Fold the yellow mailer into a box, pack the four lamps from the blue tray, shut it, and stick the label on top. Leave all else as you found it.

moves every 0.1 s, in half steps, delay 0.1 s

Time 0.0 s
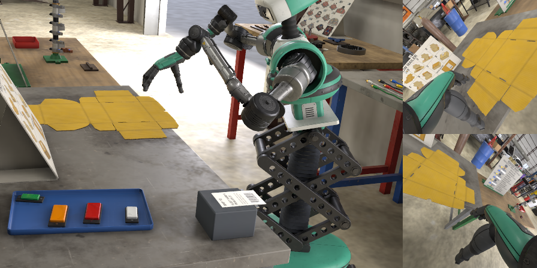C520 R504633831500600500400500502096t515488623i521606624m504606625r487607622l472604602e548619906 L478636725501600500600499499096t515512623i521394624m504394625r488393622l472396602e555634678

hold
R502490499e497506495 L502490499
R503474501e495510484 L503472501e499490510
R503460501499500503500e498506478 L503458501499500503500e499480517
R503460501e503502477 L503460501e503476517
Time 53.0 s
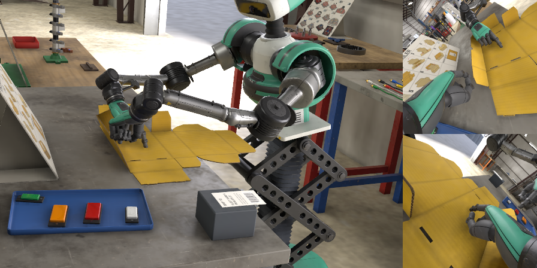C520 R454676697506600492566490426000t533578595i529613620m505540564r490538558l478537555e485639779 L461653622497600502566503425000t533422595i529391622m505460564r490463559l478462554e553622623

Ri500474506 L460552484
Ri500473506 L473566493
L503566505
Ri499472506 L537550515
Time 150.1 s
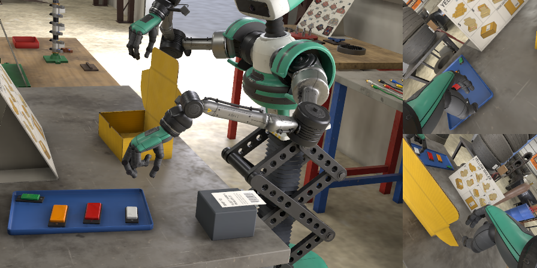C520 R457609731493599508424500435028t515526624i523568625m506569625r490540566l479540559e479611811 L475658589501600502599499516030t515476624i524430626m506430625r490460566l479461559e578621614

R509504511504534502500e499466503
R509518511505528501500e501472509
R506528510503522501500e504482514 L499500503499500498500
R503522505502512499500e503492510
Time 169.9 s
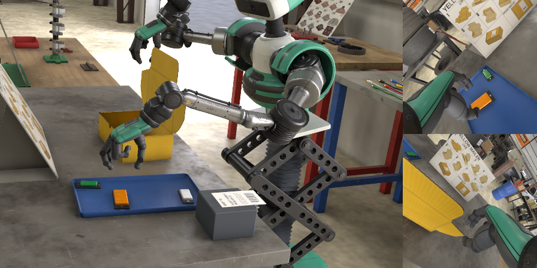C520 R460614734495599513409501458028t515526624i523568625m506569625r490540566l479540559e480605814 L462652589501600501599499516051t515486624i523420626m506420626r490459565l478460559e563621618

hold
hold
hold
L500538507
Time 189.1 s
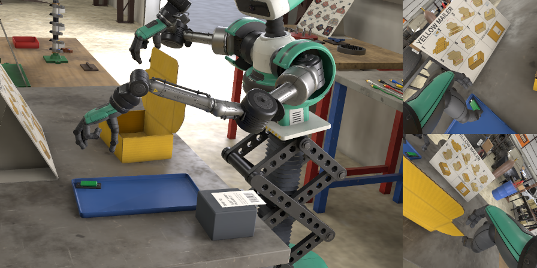C520 R460614734495599513409501458028t515526624i523568625m506569625r490540566l479540559e480605814 L441651613500600502600500493062t515492624i524415626m506414625r490460566l479461560e544618628

L487512443498464497500
L491506466497478499500
hold
hold
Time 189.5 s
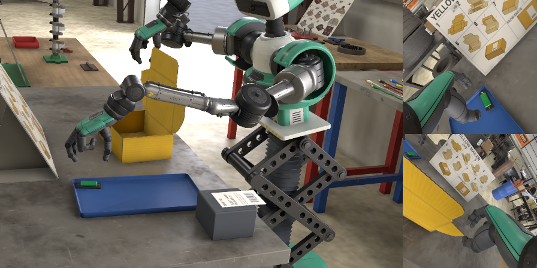C520 R460614734495599513409501458028t515526624i523568625m506569625r490540566l479540559e480605814 L439653603501600501599499513062t515492624i524415626m506414625r490460566l479461560e541616630

L501500502500500500500
L501506502t500498500i500502500m500503500
L502538508t501495500i500501500m500502500
L505568513t501489500i500504500m500504500r500499498l500500498
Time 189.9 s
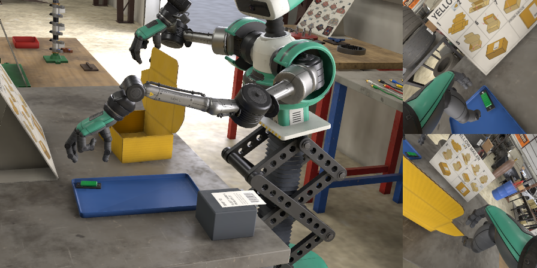C520 R460614734495599513409501458028t515526624i523568625m506569625r490540566l479540559e480605814 L439654603501600501599499514060t515491624i524415626m506416625r490460566l479461560e542618630

L505572513t500498500i500501500m500501500r500499500l501500500
L504558507t500502500i500501500r500500501
L502546503t500505500l500500501
L501540502t500503500
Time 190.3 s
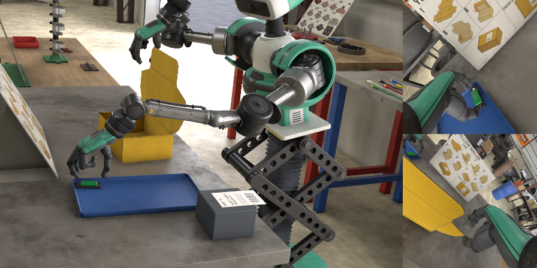C520 R460614734495599513409501458028t515526624i523568625m506569625r490540566l479540559e480605814 L440668606501600501599499513055t515487624i524417626m506417625r490460566l479461559e544624630

L500522500
hold
L502512499t500494500i500505500m500505500
Lt500488500i500511500m500511500
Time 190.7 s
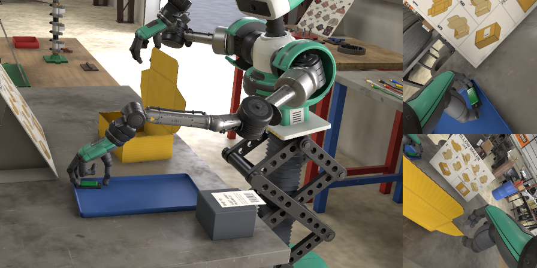C520 R460614734495599513409500458028t515526624i523568625m506569625r490540566l479540559e480605814 L439671606500600501599500514056t515489624i523418625m506418625r490460566l479461560e544625631

Lt500488500i500512500m500511500
Lt500498500i500502500m500501500r500500499
Lt501493498i500502499m500501499r500500498l500500498
Lt501485497i499504499m500503499r500500497l501500497
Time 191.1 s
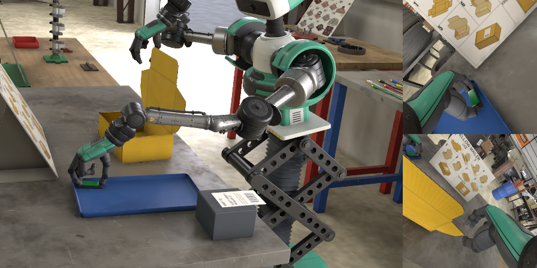C520 R460614734495599513409501458028t515526624i523568625m506569625r490540566l479540559e480605814 L439671606499600501599500514044t515483625i524424625m506424625r490460566l479461560e544625630

Lm500505499r500500497
Lr500500497l501499497
L502510499r500500497
Lr500500497l500500498
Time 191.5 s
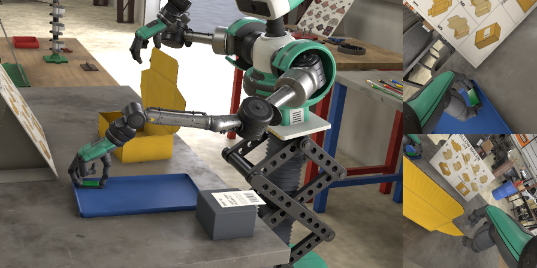C520 R460614734495599513409501458028t515526624i523568625m506569625r490540566l479540559e480605814 L439671606500600501599500514044t515482624i524423625m506424625r491460562l479460556e544625630

Lr500500497l500500498
L503488501e500488493
L504448502r499499497l500499498e502474487
L504422514499508498500t502482497i499510499m500509499l500499498e505472485
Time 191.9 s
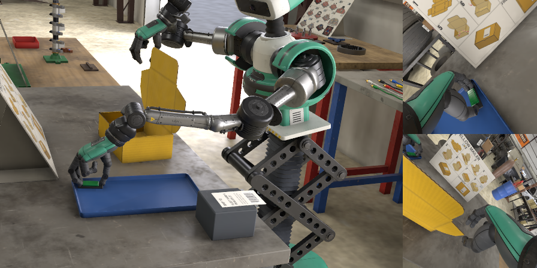C520 R460614734495599513409501458028t515526624i523568625m506569625r490540566l479540559e480605814 L440669606501600501599499513043t515481624i523423625m506423625r491460559l479460553e545623629

L511426533500522500500
L517446548500532500500
L520454556502538499500t502481496r500498499l500499499
L519462559502538499500
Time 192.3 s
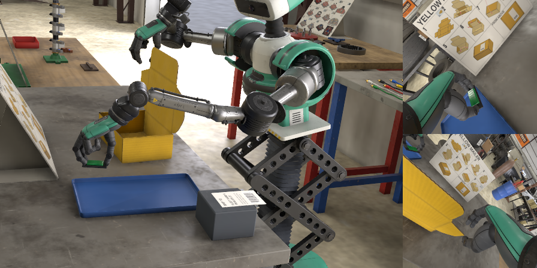C520 R460614734495599513409501458028t515526624i523568625m506569625r490540566l479540559e479605814 L442655614500600500600500496043t514482625i523425625m507424625r490459557l478459552e547620626

L520466560502538499500
L520470560502538499500
L520476560500540500500
L520484560500540500500
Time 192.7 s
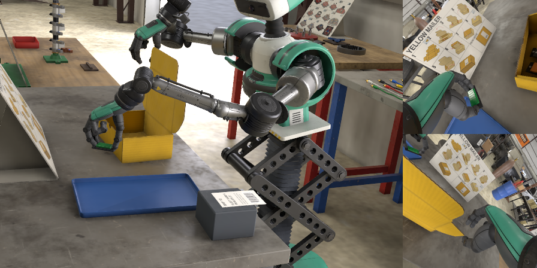C520 R460614734495599513409501458028t515526624i523568625m506569625r490540566l479540559e479605814 L446648626501600500595499469043t514482625i523425625m507424625r490458556l478458551e548620625

L520492560502538499500
L520496560502538499500
L520500560502538499500
L520500560503538501500
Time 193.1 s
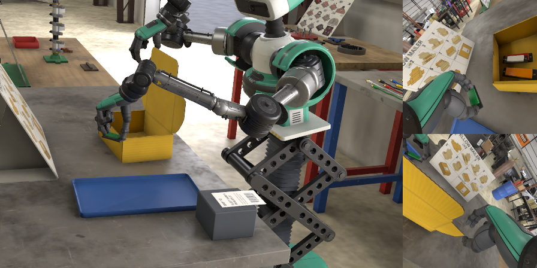C520 R460614734495599513409501458028t515526624i523568625m506569625r490540566l479540559e479605814 L450647639501600500582499443043t514482625i523425625m507424625r490458556l478458551e548622626

L520500560503538501500
L520500560500538500500e491500508
L520502560500538500500
L520502560502538499500
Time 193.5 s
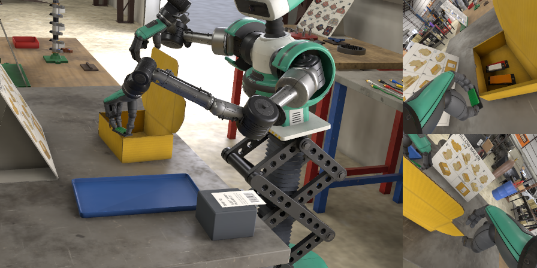C520 R460614734495599513409501458028t515526624i523568625m506569625r490540566l479540559e480605814 L455647652501600500563500422043t514482625i523425625m507424625r490458556l478458551e546623628

L520504560502538499500
L519504559500538500500
L519508559500538500500
L516520551502532499500
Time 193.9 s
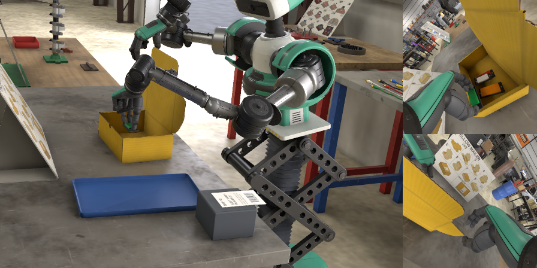C520 R460614734495599513409501458028t515526624i523568625m506569625r490540566l479540559e480605814 L459648665500600500538500407043t514482625i523425625m507424625r490458556l478458551e543625631

L514544538502524499500
L510564524500514500500
L504576511500506500500
L502572503
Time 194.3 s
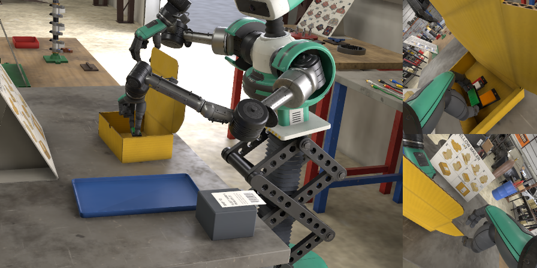C520 R460614734495599513409501458028t515526624i523568625m506569625r490540566l479540559e480605814 L461658673501600501523500403043t514482625i523425625m507424625r490458556l478458551e543630634

L500558500
L500534500t501490499i500504500m500504499
L500514500t499500500i500501500m500501500
Lt500501500i500499500m500499500
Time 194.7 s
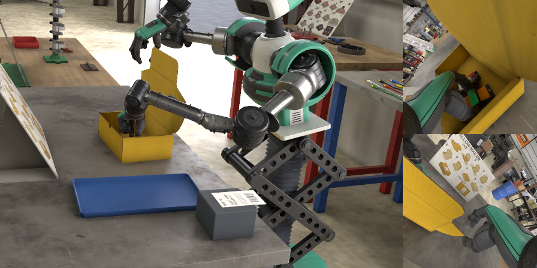C520 R460614734495599513409501458028t515526624i523568625m506569625r490540566l479540559e480605814 L461668673500600501523501403043t514483625i523425625m507425625r490458556l478458551e544633635

Lt500501500i500497500m500497500
Lt500502500i500496500m500496500
Lt500503500i500495501m500496501
Lt501509500i500490501m500491501r500500503l501502502
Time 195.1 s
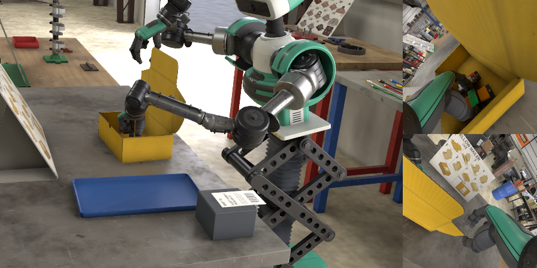C520 R460614734495599513409501458028t515526624i523568625m506569625r490540566l479540559e480605814 L461668673500600502523501403045t514483625i523424625m507423625r490458556l478458551e544633635

Lt501510499i500489500m500490500r500501504l500501503
Lt501509499i500488499m500491500r500503504l501502506
Li500498499m500493500r500501505l500501504
R500498500 Lt500499500i500503500m500499500r500501505
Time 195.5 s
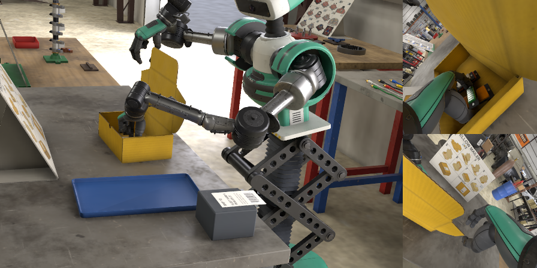C520 R460614734495599513409501458028t515526624i523568625m506569625r490540566l479540559e480605814 L461669673501600501523501403066t515493624i523412625m507413625r490460561l479460556e544634635

Lt500497501r500500504l500500502
Lm500503500
Lt500498500m500503500r500500502l500500502
Li500501500m500503500r500500501
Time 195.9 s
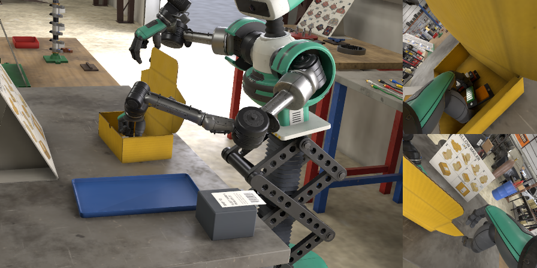C520 R460614734495599513409501458028t515526624i523568625m506569625r490540566l479540559e480605814 L462669673501600501523501403061t515491625i523416625m507413625r490460565l478461558e544633635

hold
Ll501500501
hold
L500478500e496486493
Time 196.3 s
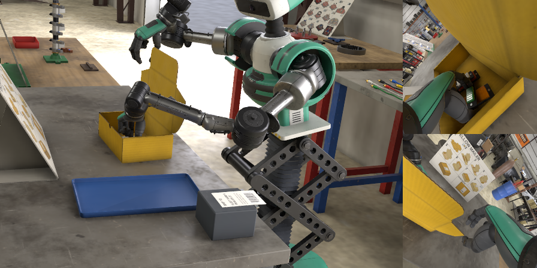C520 R460614734495599513409501458028t515526624i523568625m506569625r490540566l479540559e480605814 L461669673501600501523501403059t515490624i523416625m507415625r490460566l479461559e544633635

L500450500t500499500i500501500m500501500
L502424499t500493500i500507500m500506500
L504412495t500488500i500512500m500512500
L512422486500490500500t500488500i500512500m500512500
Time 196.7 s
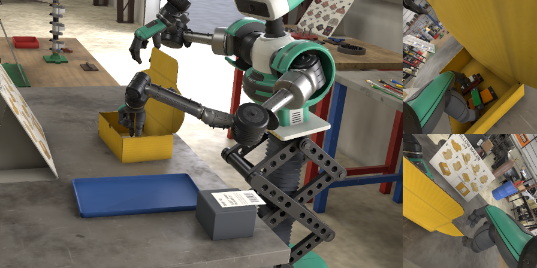C520 R460614734495599513409501458028t515526624i523568625m506569625r490540566l479540559e479605814 L462657672501600501523501403052t515486624i523420625m507419625r490460566l479461560e542628633

L523450472499478498500t499500500i501500500m500501500
L532476460499468498500t500495500i500502500m500502500r500500499l500500499
L536488455502464499500t500499500i500503500m500503500r500499500l500501500
L538492451502464499500t500496500r500499500
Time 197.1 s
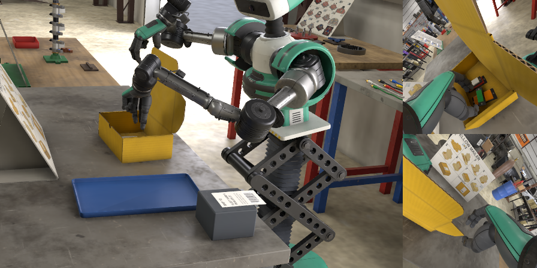C520 R460614734495599513409501458028t515526624i523568625m506569625r490540566l479540559e480605814 L467648666501600500540500408038t515479624i524427625m507426625r490460566l479461559e551627626

L538496451500464500500i500501500m500501500r500500501e569494463
L538496451500462500500t501491498i500503499m500503499r500500499l500499499e572490464
L538496451500462500500t500499500i500501500m500502500r500501500l500499500
L538498451499464498500t500496500i500503500m500503500r500500499l500500499
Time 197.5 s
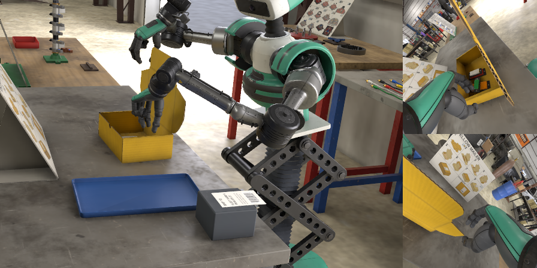C520 R460614734495599513409501458028t515526624i523568625m506569625r490540566l479540559e480605814 L475647655501600501564500423028t515473624i524431625m507430625r490460566l479461559e567625618

L538498451499464498500t499504501i500499501m500499501l501500500
L538498451500464500500t500502500m500499500r500500501
L540498450500464500500r500500501l500500501
L540498450500462500500t500501500
